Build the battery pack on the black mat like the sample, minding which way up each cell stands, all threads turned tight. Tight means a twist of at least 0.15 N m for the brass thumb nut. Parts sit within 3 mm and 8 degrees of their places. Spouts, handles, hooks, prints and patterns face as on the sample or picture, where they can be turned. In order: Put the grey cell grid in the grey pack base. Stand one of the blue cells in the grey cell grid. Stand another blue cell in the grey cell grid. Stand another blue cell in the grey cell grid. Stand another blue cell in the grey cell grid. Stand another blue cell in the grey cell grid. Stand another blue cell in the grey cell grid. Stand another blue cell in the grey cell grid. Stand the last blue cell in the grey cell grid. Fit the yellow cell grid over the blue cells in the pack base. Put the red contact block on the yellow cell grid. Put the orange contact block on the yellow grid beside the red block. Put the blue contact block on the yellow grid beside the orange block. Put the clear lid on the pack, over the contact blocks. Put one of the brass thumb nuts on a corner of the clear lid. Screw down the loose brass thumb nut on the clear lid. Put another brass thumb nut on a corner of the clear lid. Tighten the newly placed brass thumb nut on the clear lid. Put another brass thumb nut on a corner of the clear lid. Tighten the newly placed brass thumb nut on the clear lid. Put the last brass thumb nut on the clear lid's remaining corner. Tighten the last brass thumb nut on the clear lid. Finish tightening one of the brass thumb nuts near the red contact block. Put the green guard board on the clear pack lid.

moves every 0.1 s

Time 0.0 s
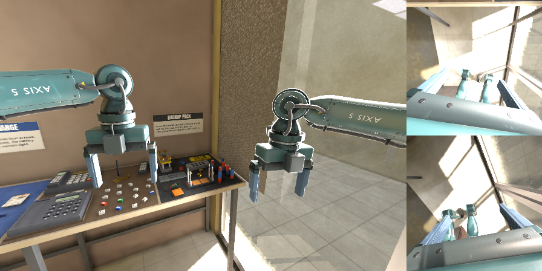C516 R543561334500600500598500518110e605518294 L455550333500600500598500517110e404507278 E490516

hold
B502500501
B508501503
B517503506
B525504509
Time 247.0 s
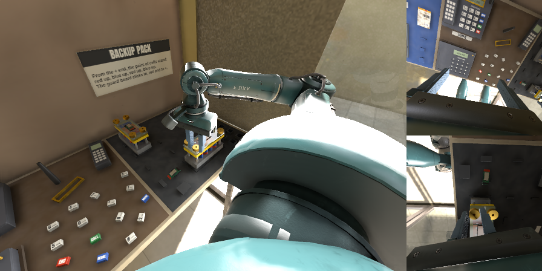C540 R496590339500600500407500537027e570547344 L398544273500600500560500580110e399501199 E447539

R500500500500445500500
R500500500500445500500
R500500500500445500500
R500500500500445500500
R500500500500444500500
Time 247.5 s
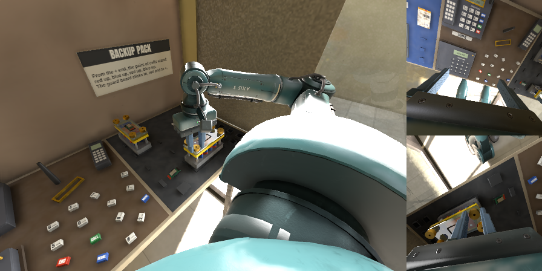C540 R496590339500600500422500437027e569547344 L398544273500600500560500580110e399501199 E447539

R500500500500444500500
R500500500500445500500
R500500500500445500500e501497501
R500500500500445500500
R500500500500445500500
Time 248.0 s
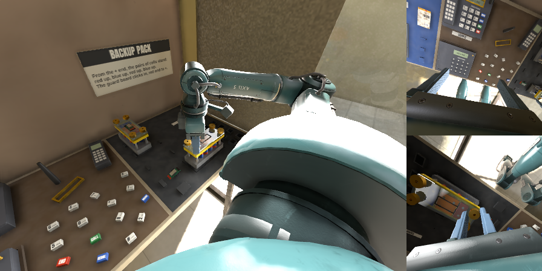C540 R496590339500600500516500401027e570546345 L398544273500600500560500580110e399501199 E447539

R500501500500445500500
R500500500500445500500
R500500500500445500500
R500500500500445500500
R500500500500445500500
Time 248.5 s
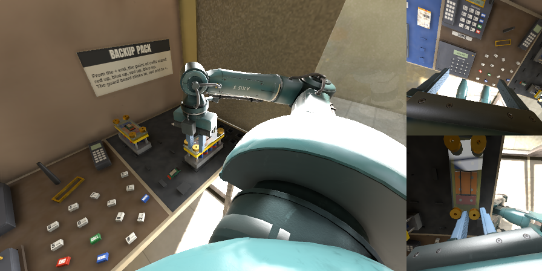C540 R495590339500600500594500466027e570547344 L398544273500600500560500580110e399501199 E447539

R500500500500444500500
R500500500500445500500
R500500500500445500500
R500500500500445500500
R500500500500445500500
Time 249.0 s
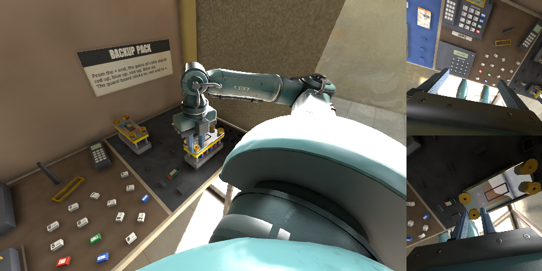C540 R495590339500600500576500565027e570547344 L398544273500600500560500580110e399501199 E447539

R500500500500444500500
R500500500500448500485
R500500500500469500500
R500500500500489500500
hold
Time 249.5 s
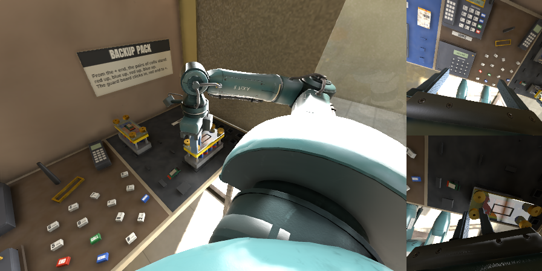C540 R495590339500600499525501597022e570547344 L398544273500600500560500580110e399501199 E447539

hold
hold
R500500500500524500500
R500500500500548500500
R500500500500555500500
R500500500500555500500
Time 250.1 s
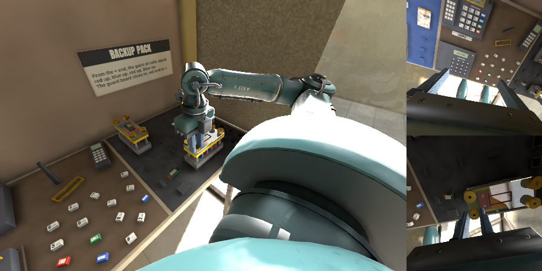C540 R495590339500600500573501568022e570547344 L398544273500600500560500580110e399501199 E447539

R500500500500555500500
R500500500500555500500
R500500500500555500500e500498501
R500500500500556500500
R500500500500556500500
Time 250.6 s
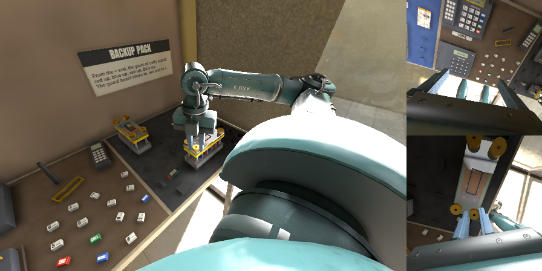C540 R495590339500600500595500469022e570546344 L398544273500600500560500580110e399501199 E447539

R500500500500555500500
R500500500500555500500
R500500500500555500500
R500500500500555500500
R500500500500555501500
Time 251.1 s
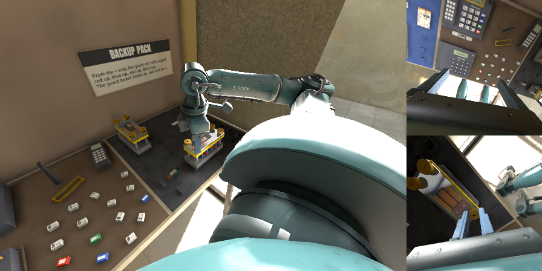C540 R496590339500600500521500402022e569547345 L398544273500600500560500580110e399501199 E447539

R500500500500556501500
R500500500500556500500
R500500500500555500500
R500500500500555500500
R500500500500556500500
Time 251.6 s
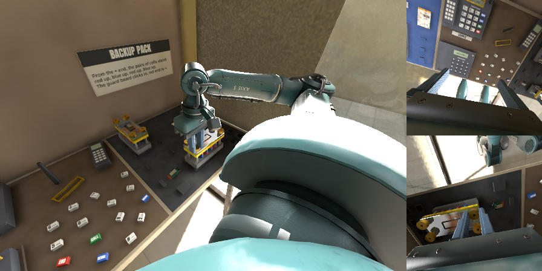C539 R494587338500600500424500435022e568544343 L396542273500600500561500579110e396498199 E447539

R500500500500556500500
R500500500500555500500
R500500500500555500500
R500500500500555500500
R500500500500555501500
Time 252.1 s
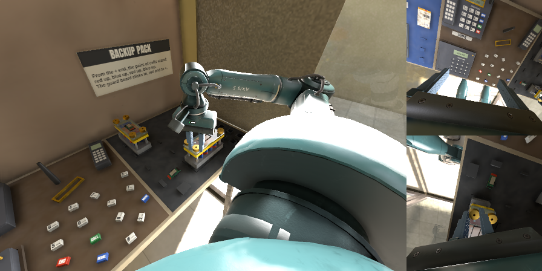C540 R495590338500600500406500533022e569547345 L398544273500600500560500580110e399501199 E447539

R500500500500556501500e502496500
R500500500500552500510
R500500500500532500505
hold
hold
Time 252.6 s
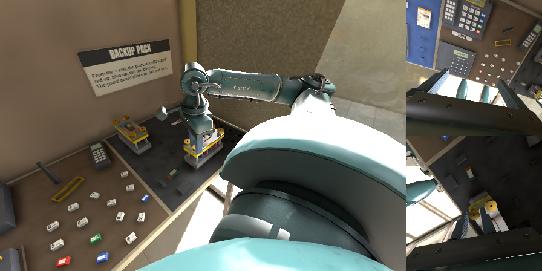C540 R495590338500600500450500587027e569546345 L398544273500600500560500580110e399501199 E447539

R500500500500496500500
R500500500500477500500
R500500500500456500500
R500500500500446500500
R500500500500444500500
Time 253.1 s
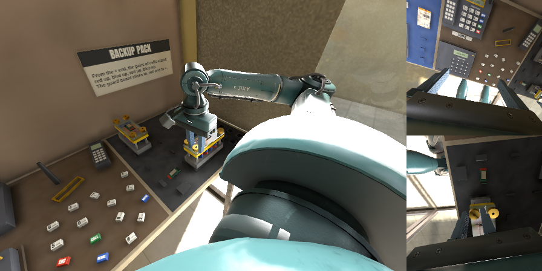C540 R496590339500600500412500547027e570547344 L398544273500600500560500580110e399501199 E447539

R500500500500445500500
R500500500500445500500
R500500500500445500500
R500500500500445500500
R500500500500445500500
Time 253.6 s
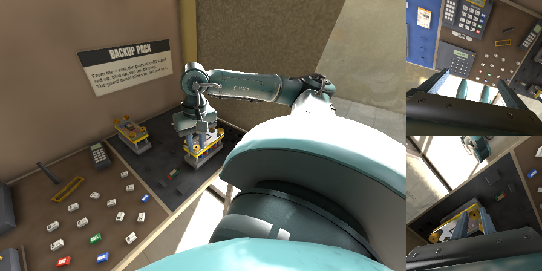C540 R496590339500600500416500446027e570547344 L398544273500600500560500580110e399501199 E447539

R500500500500445500500
R500500500500444500500
R500500500500445500500
R500500500500445500500
R500500500500445500500
